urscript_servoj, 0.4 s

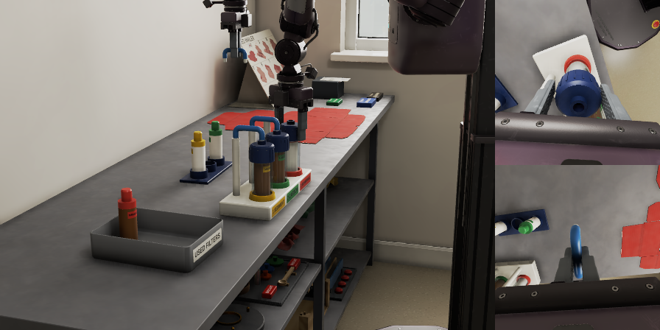R joints 133 43 -142 84 -74 32 -41, 539 -364 301, 0 0 -100, -30 -95 0, 11. L joints 117 -3 -129 107 -45 16 -116, 378 -27 141, 0 0 -100, -73 68 1, 65. Torso joints 749. Base. Camera 375 1831 582, 6 -96 -27, -100 -6 -1
servoj([2.3180, 0.7498, -2.4785, 1.4600, -1.2833, 0.5535, -0.7165]) # right
rq_move(230) # right
servoj([2.0406, -0.0571, -2.2493, 1.8612, -0.7827, 0.2710, -2.0256]) # left
rq_move(105) # left
set_torso([0.749])
set_base([0.000, 0.000, 0.0000])

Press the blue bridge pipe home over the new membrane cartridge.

servoj([2.3143, 0.7520, -2.4787, 1.4622, -1.2792, 0.5497, -0.7144]) # right
rq_move(254) # right
servoj([1.9175, 0.0190, -2.1390, 1.8359, -0.9498, 0.1986, -1.2413]) # left
set_torso([0.751])
